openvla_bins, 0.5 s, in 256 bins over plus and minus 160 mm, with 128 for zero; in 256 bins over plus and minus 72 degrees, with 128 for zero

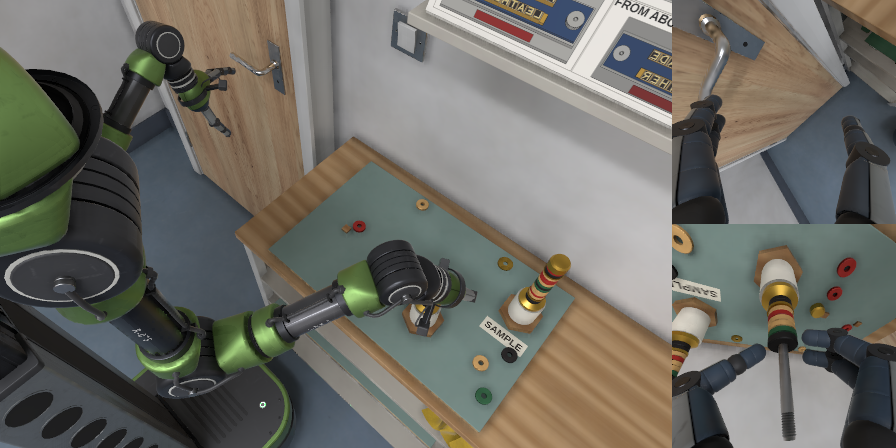R 184 118 886, 13 13 98, -96 -25 16, 35, tips 0 -27 129, 12 25 130, -12 26 131. L -268 -300 1141, 38 -3 92, -2 100 4, 126, tips 0 75 145, 12 -74 147, -12 -74 147. Base. Camera 1775, -2 -56 -83

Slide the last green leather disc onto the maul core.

126 146 108 123 127 129 73 128 128 128 128 128 128 128 128 128 128 128 128 128 128 128 255 128 128 128 128 128 128 128 128 128 128 128 128
